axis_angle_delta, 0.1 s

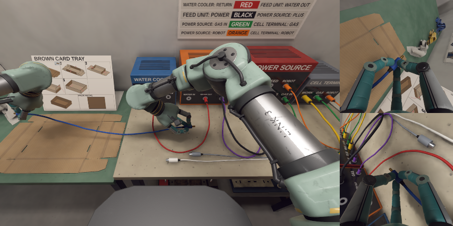R 494 -68 69, 7 -72 -69, -6 69 -72, 10, tips 0 -11 144, 13 6 146, -13 6 146. L 515 598 127, 1 71 -70, 1 70 71, 10, tips 0 10 145, 13 -6 146, -13 -6 146. Base. Head 0 45. Camera 108 3 529, 71 0 -71, 0 -100 0

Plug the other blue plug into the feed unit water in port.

right position: 0.1 0.1 5.9; rotation: -0.02 0.02 1.00 3.0; gripper: 0.0; thumb: 0.0 0.0 0.0; index: -1.4 -0.2 -0.7; middle: 1.3 -0.2 -0.6
left position: 0.0 -0.8 0.3; rotation: -0.02 0.01 -1.00 3.5; gripper: 0.0; thumb: 0.0 0.0 0.0; index: -1.4 0.2 -0.7; middle: 1.5 0.2 -0.7
base: 0.0 0.0 0.0
